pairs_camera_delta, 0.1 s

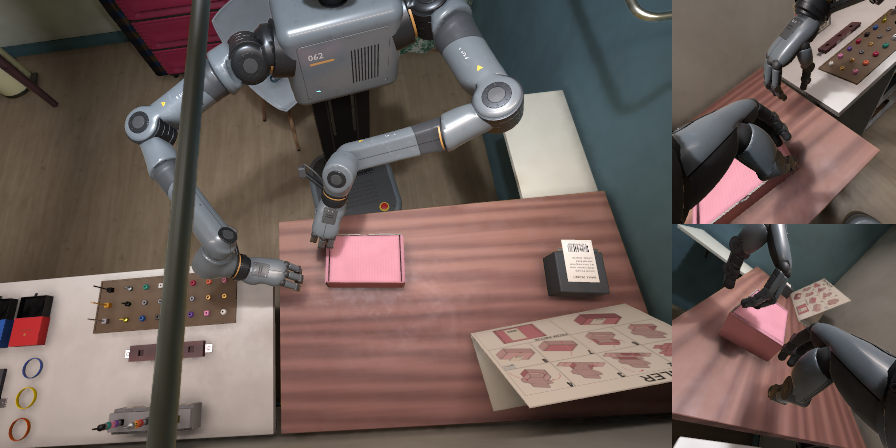R -132 140 979, 30 35 89, 94 3 -33, 41, tips 17 18 124, 26 75 124, 6 76 124, -15 76 121. L -44 14 987, -10 19 98, 18 -96 20, 25, tips 17 -26 123, 25 -67 125, 6 -68 125, -15 -69 121. Base. Camera 1858, -10 -34 -94

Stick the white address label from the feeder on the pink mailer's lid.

R: position x=+0 y=+0 z=+0 grip=-1 thumb thumb_x=+0 thumb_y=+0 thumb_z=+0 index index_x=+0 index_y=+0 index_z=+0 middle middle_x=+0 middle_y=-1 middle_z=+0 ring ring_x=+0 ring_y=+0 ring_z=+0 | L: position x=-1 y=+3 z=-11 rotation rx=-3.0 ry=-4.4 rz=+4.0 grip=+1 thumb thumb_x=+0 thumb_y=+0 thumb_z=+0 index index_x=+0 index_y=+0 index_z=+0 middle middle_x=+0 middle_y=+0 middle_z=+0 ring ring_x=+0 ring_y=+0 ring_z=+0 | base forward=+0 left=+0 turn_left=+0.0
